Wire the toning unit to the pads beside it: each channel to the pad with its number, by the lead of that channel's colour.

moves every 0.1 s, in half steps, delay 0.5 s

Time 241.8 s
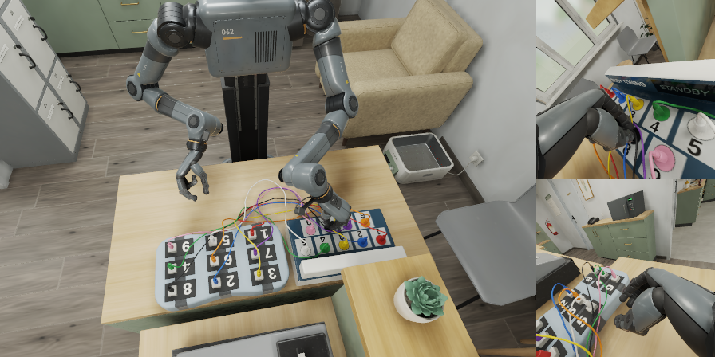C557 R450701365544565437412517456024t517527624i525567624m506567625r487540567e389683468 L555712343500600500407500536001t516463624i524447625m506444626r486457557e567673435

hold
hold
L498508501
L498510501
L497512499
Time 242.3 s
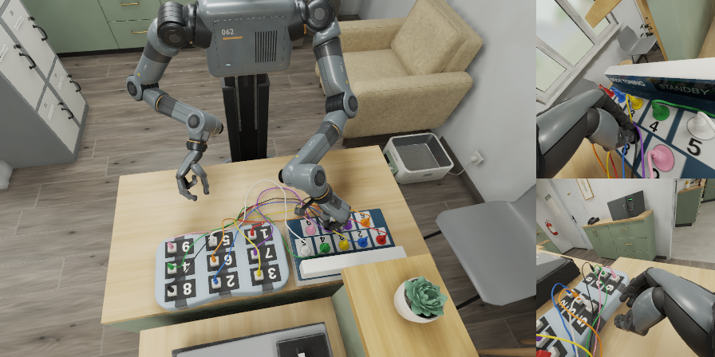C557 R450701365544565437412517456024t517527624i525567624m506567625r487540567e389683468 L555712343500600500407500536000t516463624i524448625m506444626r486457557e567673435

L497514499
hold
hold
hold
L498516501e506500501
L498520501
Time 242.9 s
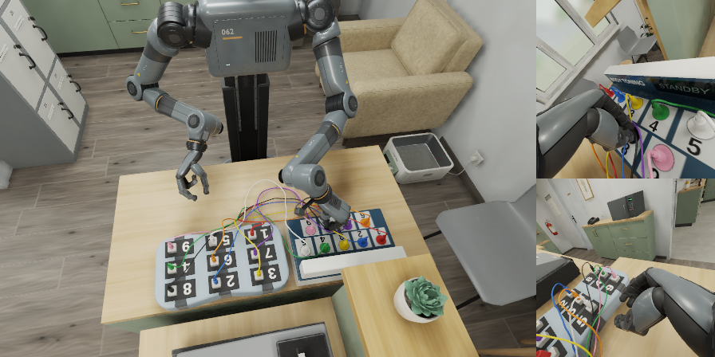C557 R450701366544565437412517456024t517527624i525567624m506567625r487540567e389683468 L555713343500600500407500536000t516463624i524448625m506444626r486457557e567673436

L498522501
L498524501
L498526501501500502500
L498528501
L500530500
